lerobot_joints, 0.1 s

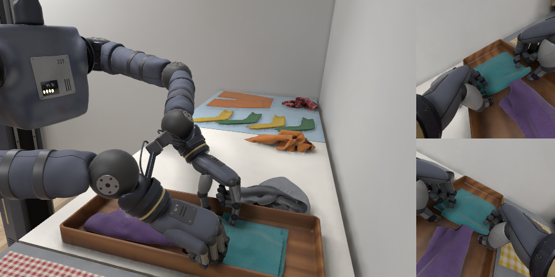R joints 64 40 -65 72 70 -44 20, 711 -212 24, 8 28 -96, 97 19 14, 19, tips 15 23 124, 15 70 126, 7 44 75, -10 40 66, -21 39 59. L joints 82 1 -98 63 42 -55 91, 690 -101 24, 16 -24 -96, -99 -10 -14, 20, tips 15 -22 124, 15 -71 126, 6 -43 74, -10 -40 66, -21 -39 59. Torso joints 558. Base. Camera 888 -612 401, -39 86 -34, 90 43 4
{"right_j1.pos": 64.3, "right_j2.pos": 40.3, "right_j3.pos": -64.7, "right_j4.pos": 71.8, "right_j5.pos": 69.6, "right_j6.pos": -43.9, "right_j7.pos": 20.1, "right_grip.pos": 19, "right_thumb_x.pos": 15.0, "right_thumb_y.pos": 23.1, "right_thumb_z.pos": 124.4, "right_index_x.pos": 15.0, "right_index_y.pos": 69.6, "right_index_z.pos": 125.8, "right_middle_x.pos": 6.6, "right_middle_y.pos": 43.8, "right_middle_z.pos": 74.6, "right_ring_x.pos": -9.8, "right_ring_y.pos": 40.0, "right_ring_z.pos": 65.9, "right_little_x.pos": -20.9, "right_little_y.pos": 39.1, "right_little_z.pos": 59.3, "left_j1.pos": 82.0, "left_j2.pos": 1.3, "left_j3.pos": -97.7, "left_j4.pos": 63.0, "left_j5.pos": 41.7, "left_j6.pos": -55.4, "left_j7.pos": 90.9, "left_grip.pos": 21, "left_thumb_x.pos": 14.7, "left_thumb_y.pos": -22.4, "left_thumb_z.pos": 124.1, "left_index_x.pos": 15.1, "left_index_y.pos": -71.2, "left_index_z.pos": 125.6, "left_middle_x.pos": 6.5, "left_middle_y.pos": -43.4, "left_middle_z.pos": 74.1, "left_ring_x.pos": -9.6, "left_ring_y.pos": -40.5, "left_ring_z.pos": 65.7, "left_little_x.pos": -21.3, "left_little_y.pos": -39.1, "left_little_z.pos": 59.5, "t1.pos": 558.2, "forward.pos": 0.0, "left.pos": 0.0, "turn_left.pos": 0.0}

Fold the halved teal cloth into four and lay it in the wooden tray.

{"right_j1.pos": 64.3, "right_j2.pos": 40.3, "right_j3.pos": -64.7, "right_j4.pos": 71.7, "right_j5.pos": 69.6, "right_j6.pos": -43.9, "right_j7.pos": 20.0, "right_grip.pos": 19, "right_thumb_x.pos": 15.0, "right_thumb_y.pos": 24.1, "right_thumb_z.pos": 124.4, "right_index_x.pos": 15.3, "right_index_y.pos": 69.1, "right_index_z.pos": 125.8, "right_middle_x.pos": 6.6, "right_middle_y.pos": 43.7, "right_middle_z.pos": 73.7, "right_ring_x.pos": -9.8, "right_ring_y.pos": 39.9, "right_ring_z.pos": 66.2, "right_little_x.pos": -20.6, "right_little_y.pos": 39.1, "right_little_z.pos": 59.3, "left_j1.pos": 82.0, "left_j2.pos": 1.3, "left_j3.pos": -97.7, "left_j4.pos": 62.9, "left_j5.pos": 41.7, "left_j6.pos": -55.3, "left_j7.pos": 90.8, "left_grip.pos": 21, "left_thumb_x.pos": 14.8, "left_thumb_y.pos": -23.8, "left_thumb_z.pos": 124.1, "left_index_x.pos": 15.0, "left_index_y.pos": -69.3, "left_index_z.pos": 125.1, "left_middle_x.pos": 6.4, "left_middle_y.pos": -43.4, "left_middle_z.pos": 74.1, "left_ring_x.pos": -9.7, "left_ring_y.pos": -39.8, "left_ring_z.pos": 65.3, "left_little_x.pos": -20.7, "left_little_y.pos": -39.6, "left_little_z.pos": 59.5, "t1.pos": 558.2, "forward.pos": 0.0, "left.pos": 0.0, "turn_left.pos": 0.0}
